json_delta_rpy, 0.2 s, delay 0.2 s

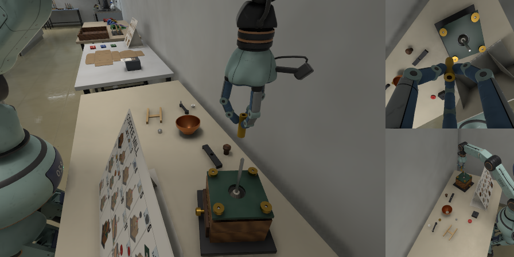R 551 -308 1072, 2 0 -100, -96 -29 -2, 11, tips 0 -14 146, 12 7 146, -11 6 146. Base. Camera 314 -606 1303, 30 76 -57, 93 -37 -1

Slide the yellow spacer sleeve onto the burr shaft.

{"arm": {"position": {"x": -4.7, "y": -10.6, "z": -8.8}, "rotation": {"roll": 0.1, "pitch": -0.2, "yaw": 0.6}, "grip": 0.07}}
